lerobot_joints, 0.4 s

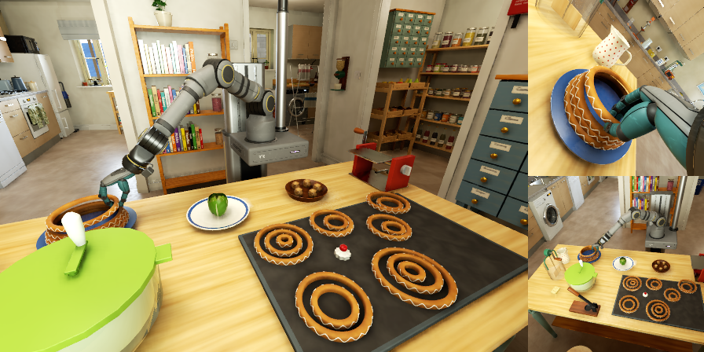R joints 58 56 -3 73 -62 25 88, 311 -560 79, -1 -13 -99, -9 -99 14, 9, tips 13 29 103, 18 50 105, 4 52 104. Torso joints 582. Base. Camera 1024 -396 433, -84 36 -41, 39 92 -1
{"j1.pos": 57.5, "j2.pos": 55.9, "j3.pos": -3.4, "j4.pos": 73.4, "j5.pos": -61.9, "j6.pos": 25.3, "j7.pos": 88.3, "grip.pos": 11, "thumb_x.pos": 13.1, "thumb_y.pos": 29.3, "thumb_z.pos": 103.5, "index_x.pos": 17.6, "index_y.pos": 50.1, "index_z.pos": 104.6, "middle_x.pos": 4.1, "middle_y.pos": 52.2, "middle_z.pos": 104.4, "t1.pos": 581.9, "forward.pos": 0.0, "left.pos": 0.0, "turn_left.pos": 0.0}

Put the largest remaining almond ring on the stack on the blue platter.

{"j1.pos": 56.4, "j2.pos": 57.8, "j3.pos": -5.0, "j4.pos": 73.0, "j5.pos": -62.9, "j6.pos": 24.0, "j7.pos": 90.8, "grip.pos": 0, "thumb_x.pos": 14.8, "thumb_y.pos": 43.8, "thumb_z.pos": 98.1, "index_x.pos": 17.1, "index_y.pos": 39.9, "index_z.pos": 100.6, "middle_x.pos": 4.1, "middle_y.pos": 46.0, "middle_z.pos": 101.6, "t1.pos": 581.9, "forward.pos": 0.0, "left.pos": 0.0, "turn_left.pos": 0.0}
